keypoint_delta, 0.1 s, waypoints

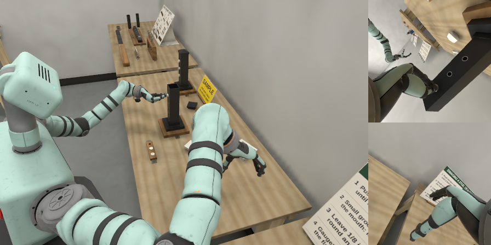R 158 515 449, 1 100 0, 100 -1 -2, 81, tips 13 -10 103, 18 89 104, 3 90 105. L -92 642 1038, 96 0 29, -29 0 96, 0, tips 11 -38 103, 17 -36 103, 4 -38 104. Base. Camera 850, 0 61 79, 100 -1 0

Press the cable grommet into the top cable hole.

R503501500499500497499501500t500500500 L503501499501500500501500500t503490496i499506497m500502499 B500500500
